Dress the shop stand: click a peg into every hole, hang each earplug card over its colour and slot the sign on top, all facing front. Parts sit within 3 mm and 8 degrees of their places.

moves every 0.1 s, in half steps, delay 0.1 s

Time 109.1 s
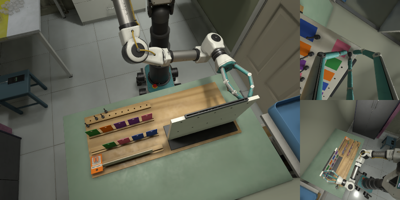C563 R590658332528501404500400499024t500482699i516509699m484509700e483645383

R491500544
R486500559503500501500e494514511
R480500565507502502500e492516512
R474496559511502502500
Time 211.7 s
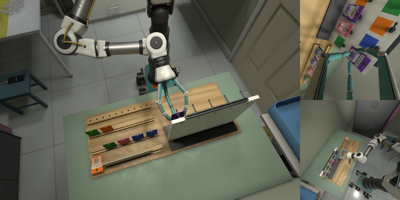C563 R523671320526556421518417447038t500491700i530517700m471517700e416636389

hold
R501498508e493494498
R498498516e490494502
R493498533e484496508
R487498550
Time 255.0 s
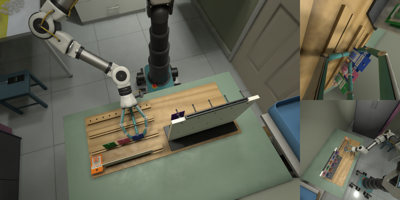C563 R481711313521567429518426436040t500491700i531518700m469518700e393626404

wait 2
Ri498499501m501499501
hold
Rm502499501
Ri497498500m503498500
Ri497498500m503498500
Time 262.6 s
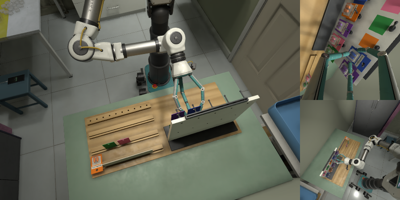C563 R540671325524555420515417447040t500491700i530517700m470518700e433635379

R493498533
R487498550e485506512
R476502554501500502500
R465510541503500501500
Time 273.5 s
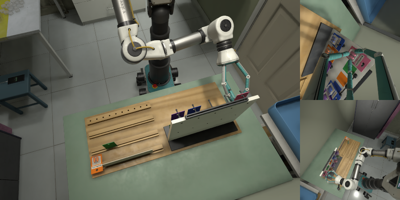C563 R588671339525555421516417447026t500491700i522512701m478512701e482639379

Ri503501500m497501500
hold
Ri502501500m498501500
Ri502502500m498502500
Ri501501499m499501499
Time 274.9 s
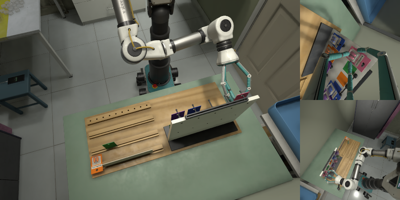C563 R588671339525555421516417447039t500491700i530518700m470517700e482639379

R500498506
R498498516e499498498
R491498533e498502501
R486500553e498510505
R476502554501500502500e488516509
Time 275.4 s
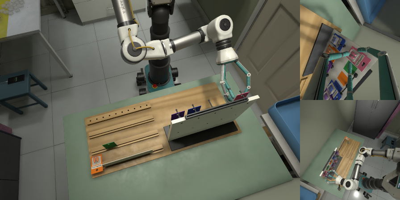C563 R587671342525555421516417447040t500491700i531518700m469518700e482640379

R462506540e472516506
R441512514503502501500e446510499
R414520492503502501500e414508494
R391524480e388504492
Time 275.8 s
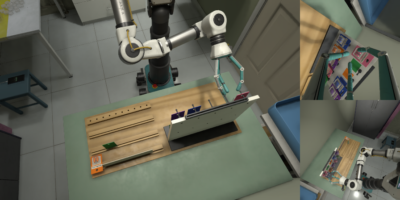C563 R580672348524556421517417446040t500491700i531518700m469518700e474642379

R377528475503500501500e367500495
R367530472504500500500e360494503
R364532471504502500500e354488509
R364532471505502502500e354482515
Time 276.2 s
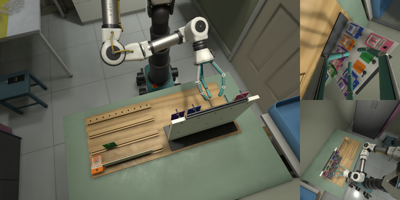C563 R559677343524558422517418445040t500491700i531518700m469518700e451642379

R364532471e355476524
R366530470e356470532
R364532471503502501500e357464540
R365532473e362458547
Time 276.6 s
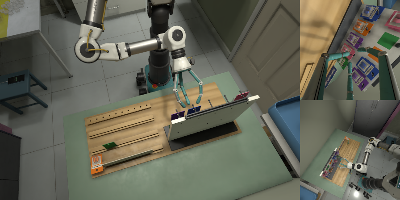C563 R536683338523560423517420443040t500491700i531518700m469518700e427637384

R365532473505502502500e366452554
R364530471e373448560
R364530471e381444563
R364530471503500501500
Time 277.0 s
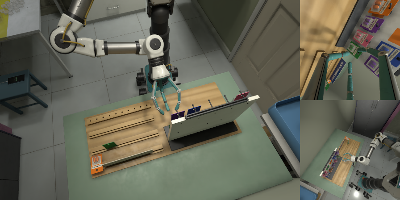C563 R512689332522562424517421441040t500491700i531518700m469518700e406629393

R364530471504500500500
R364530469
R364530469504500500500e420438569
R364532471503502503500
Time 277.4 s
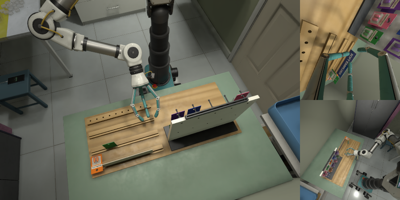C563 R489695327522563426517422439040t500491700i531518700m469518700e389620405

R364532471
R364532471503500503500
R364530471504500500500
R374528473504500500500
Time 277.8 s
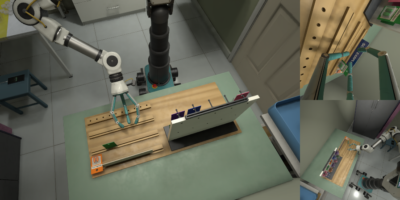C563 R466701322521565427518424438040t500491700i531518700m469518700e380612415

R388524477e474468538
R416520477503500501500
R446518471
R477514468
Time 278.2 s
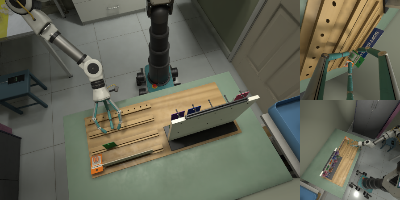C563 R448705317521566428518425436040t500491700i531518700m469518700e377608420

R497512469
R506508476
R506502487501502502500
hold
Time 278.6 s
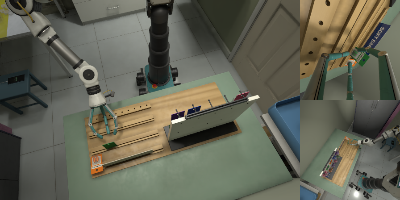C563 R446708312521567429518426436040t500491700i531518700m469518700e379609417

hold
hold
hold
hold
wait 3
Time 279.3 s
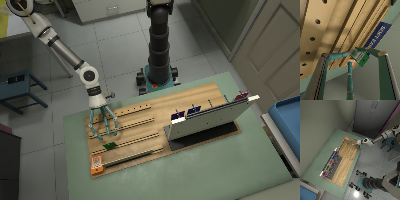C563 R446708312520567429518426435040t500491700i531518700m469518700e379609417

R504500494
R508506486
R511510472
R512514465
R512510465
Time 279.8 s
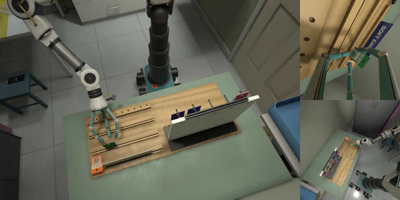C563 R447710308520567429518426435040t500491700i531518700m469518700e381612414

R509508473
R504502483
hold
hold
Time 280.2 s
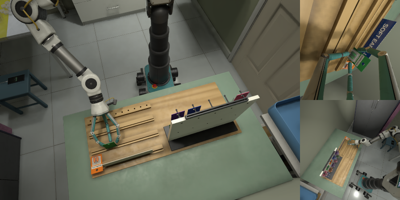C563 R448711304520567429518426435040t500491700i531518700m469518700e383613411

hold
Ri498499500m503499500
Ri499499501m501499501
Ri499499501m501499501
Ri498499501m502499501
Ri497499500
Ri497498500m503498500
Ri497498500m503498500
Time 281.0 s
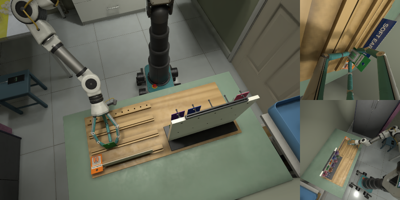C563 R448711304520567429518426435034t500491700i527515701m473515701e383613411

Ri497498500m503498500
Ri497498500m503498500
Ri497498500m503498500
Ri497498500m503498500
Ri497498500m504498500
Ri496498499m504498499
Ri496499499m504499499
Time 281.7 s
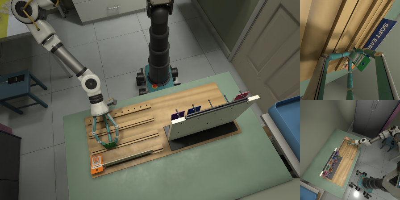C563 R448711304520567429518426435027t500491700i523513701m478512701e383613411

R503492501
R503482503
R503466503
R506448504
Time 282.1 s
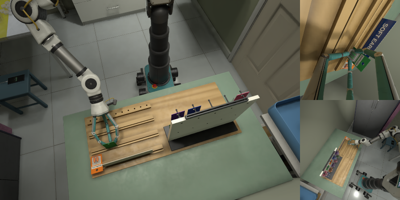C563 R448710304520567429518426435027t500491700i522512701m478512701e382612412

R517442506497498499500e489470504
R538450515
R563460525
R591466536497500499500
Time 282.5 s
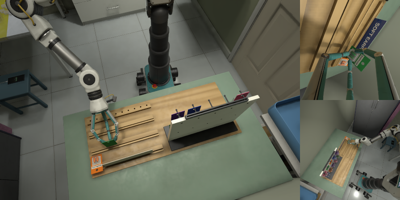C563 R452702305520566428518425436026t500491700i522512701m478512701e381608412

R613466542496500500500
R623466547e529522463
R629464551496500500500e537526456
R631464550e542528452
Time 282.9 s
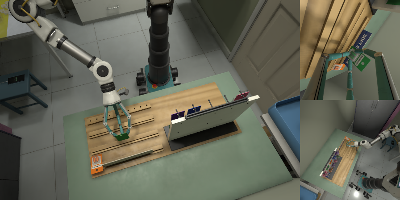C563 R470696312521565427518424437026t500491700i522512701m478512701e386612406

R632464552496500500500e550538451
R631462550496500500500e557540448
R629462551496500500500e565542445
R629462551496500500500e574542442
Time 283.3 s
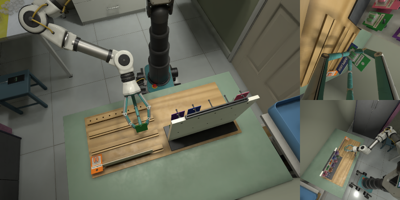C563 R492691320521563425517423439026t500491700i522512701m478512701e396619396

R629464551e583544442
R631464550496500500500e594544443
R631464550e601544446
R630464553495500498500e611542449
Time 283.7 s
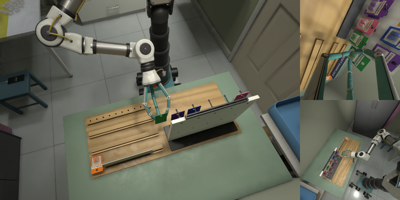C563 R513685328521562424517421441026t500491700i522512701m478512701e412627386

R630464553e617540453
R629464551496500500500e624540459
R629464551496500500500e630536465
R629464551e635530472
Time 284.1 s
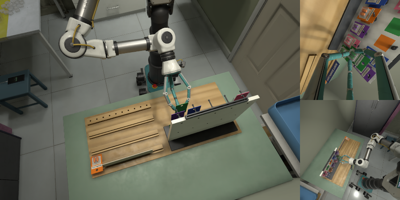C563 R535679336522560423517420443026t500491700i522512701m478512701e433634379

R629464551496500500500e635524478
R624466549e634520485
R613468544497500499500e621514492
R596472538497500499500e600508498
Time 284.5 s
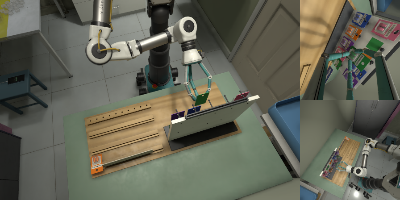C563 R556673345522558422516419444026t500491700i522512701m478512701e457638376

R572480520e570502499
R550488496497498499500e540496498
R530492478e517490494
R518494469
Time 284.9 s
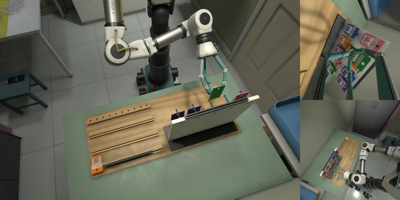C563 R568670347522557421516418445026t500491700i522512701m478512701e467637375

R511496474
hold
hold
hold
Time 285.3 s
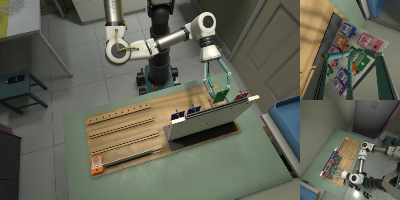C563 R570670343523557421516418446026t500491700i522512701m478512701e467636375

hold
hold
hold
R501500504
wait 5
R502498495498502501500
R506498487
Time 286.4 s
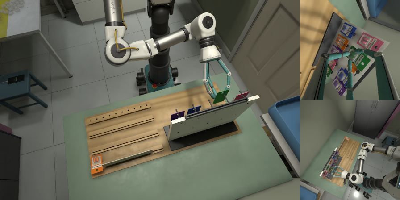C563 R570670343523557421516418446026t500491700i522512701m478512701e467637375

R507498480497500499500
R508498477497500499500
R507498478
R509498479
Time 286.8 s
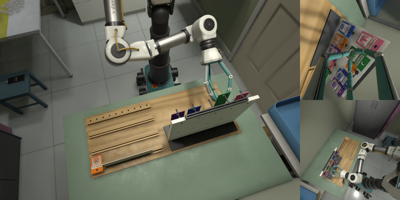C563 R571670339523555420515417447026t500491700i522512701m478512701e467636374

R509498479e500488494
R510500481
R506502487
R504506494
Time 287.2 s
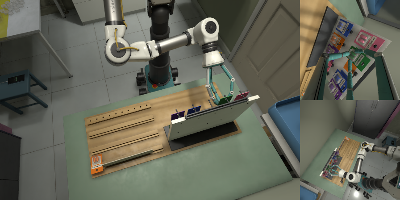C563 R572670335522555420515417447026t500491700i522512701m478512701e468635374

hold
hold
hold
Ri503501500m497501500
hold
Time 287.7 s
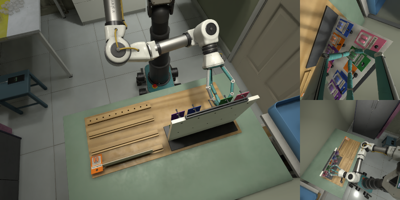C563 R572671335523555420515417447027t500491700i523513701m478513701e467635374

Ri502501500m498501500
R503498501i502502500m498501500
Ri501501499m499501499
Ri501501499m499501499
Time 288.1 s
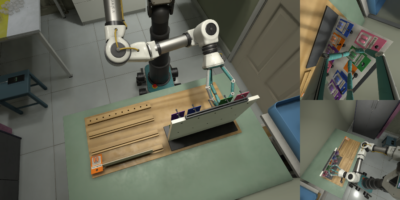C563 R572671335523555420515417447032t500491700i526514700m475514700e467635374

Ri501501499m499501499
Ri502502500m498502500
Ri503502500
Rm498502500
Ri503501500m498501500
Ri503501500m498501500
Ri502501500m498501500
Rm498501500
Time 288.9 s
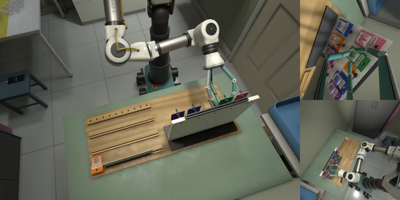C563 R572671335523555420515417447039t500491700i531517700m471517700e467635374

R499498509
R496498519
R491498533
R486500553e494512507
R475502552
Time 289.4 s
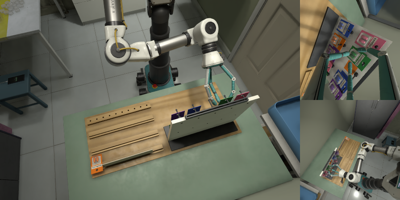C563 R571671338523555420515417447040t500491700i531517700m470517700e467636375

R461506538501500502500
R441510514503500501500
R414520494e409496503
R392524481503500501500e382490505
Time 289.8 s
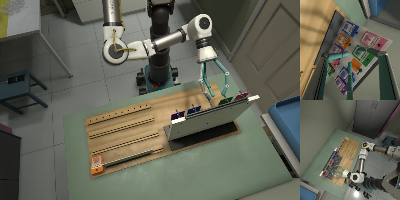C563 R564672343523556420516417446040t500491700i531517700m470517700e459638376

R374528473503500501500e363482512
R367530472504500500500e354478522
R364532471504500500500e351472531
R364532471504500500500e352466540
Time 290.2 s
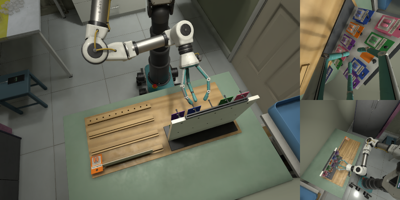C563 R543677339523558422516418445040t500491700i531517700m470517700e435634378

R364532471503500503500e358462548
R364530471503500503500e363456557
R364530471e368452564
R364530471504500500500e375448570
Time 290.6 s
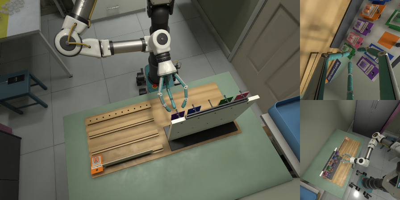C563 R519683333522560423517420443040t500491700i531517700m470517700e412627387

R365532473504500500500e382444573
R364530471504500500500e393444578
R364530471e404444580
R364530471503500501500e413446581
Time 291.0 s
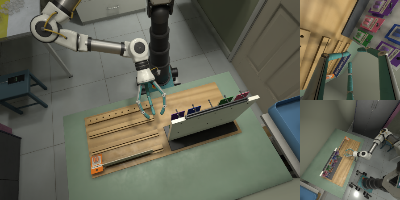C563 R496689328522562424517421441040t500491700i531517700m470517700e393619399

R363532471503500501500e425446578
R363532471505500502500
R363530471
R364530471504500500500
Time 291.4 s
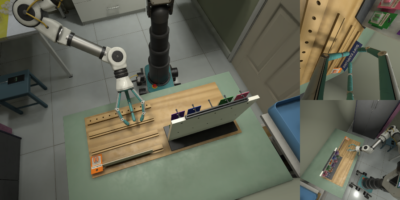C563 R473695323521563426518423439040t500491700i531517700m470517700e382610411

R364530471504500500500
R364530471
R364528471503500501500
R374528473503500501500
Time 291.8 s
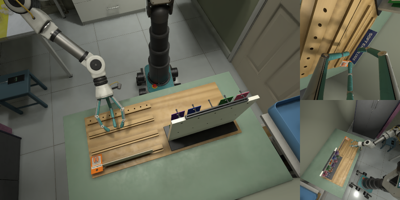C563 R450701317521565427518424437040t500491700i531517700m470517700e376605421

R388524477503500501500
R416520477503500501500e495490508
R446518471503500501500e502498493
R475514469e508508482
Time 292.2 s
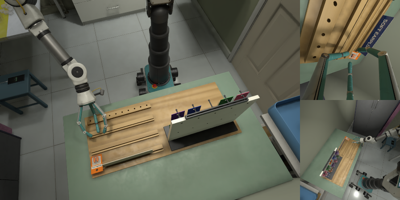C563 R431705313521566428518425436040t500491700i531517700m470517700e374603423

R497512469
R506506476
hold
hold
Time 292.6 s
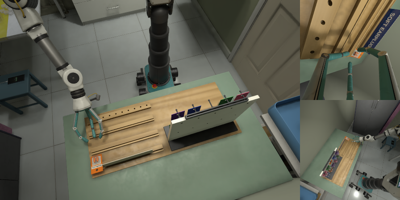C563 R429708308521567429518425436040t500491700i531517700m470517700e376605420

hold
R503496501
hold
hold
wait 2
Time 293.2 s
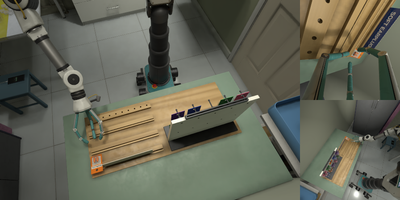C563 R430708307521567429518426436040t500491700i531517700m470517700e376605420

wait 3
R504494500
hold
hold
R503494501
hold
hold
R503488501503500501500
R504480500505500502500
R504470499512500504500
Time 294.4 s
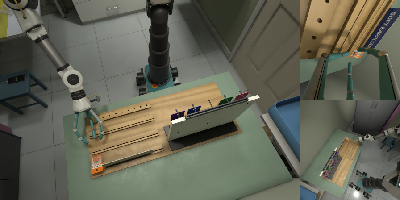C563 R430707307521568429519426435040t500491700i531517700m470517700e376604420

R504464494517500506500
R503462486524502508500
R505468479531502509500e517446449
R507474467537500512500e530444428
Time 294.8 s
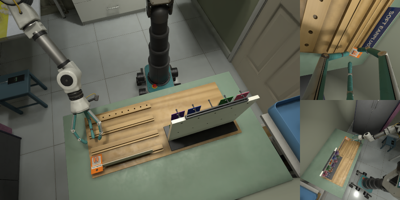C563 R430702305518576438521435427040t500491700i531517700m470517700e377596415

R509478456541500512500e548438407
R509478445544500513500e565442389
R509478441546500514500e580446384
R513478439548500514500e591466386
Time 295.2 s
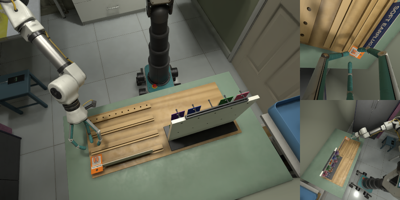C563 R430700297512590457525456414040t500491700i531517700m470517700e386586399

R516476440548500514500e604484385
R517480444547500512500e614500390
R518484446546498513500e630510392
R517496459540498510500
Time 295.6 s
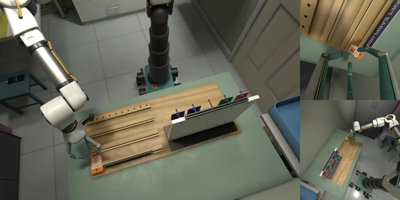C563 R431697288505598483528482406040t500491700i531517700m470517700e404584380

R513508473533500509500
R509516490524500508500
R504518500515500505500
R501514504508500503500
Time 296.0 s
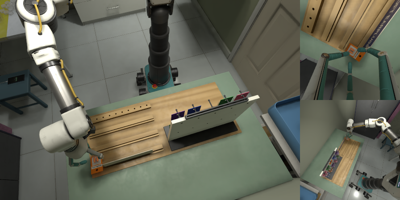C563 R432700285501600500529500404040t500491700i531517700m470517700e420589370

R501508504
hold
hold
hold
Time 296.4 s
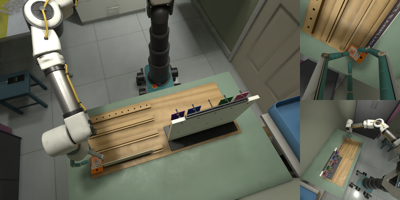C563 R432701285500600501529501404040t500491700i531517700m470517700e422591369

hold
hold
hold
R500496504
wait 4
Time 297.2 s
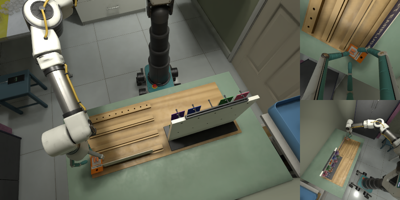C563 R432701286500600501529501404041t500490700i531517700m470517700e421591370

Rt500499500
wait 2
Rt500499500
hold
Rt500499500
Rt500499500
hold
Rt500499500
Rt500499500
hold
Rt500499500
hold
Rt500499500
Rt500499500
hold
Rt500499500
hold
Rt500499500
Rt500499500
hold
Rt500499500
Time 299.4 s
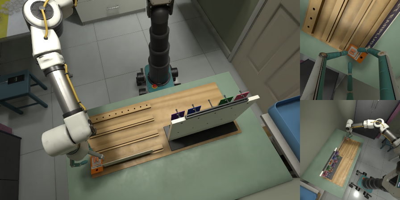C563 R432701286500600501529501404044t500484700i531517700m470517700e421591370

hold
Rt500499500
hold
R501504504501500502500t500499500
R503514503501502502500
R503530503500502504500t500499500
R504540500500504504500
R503542501t500499500
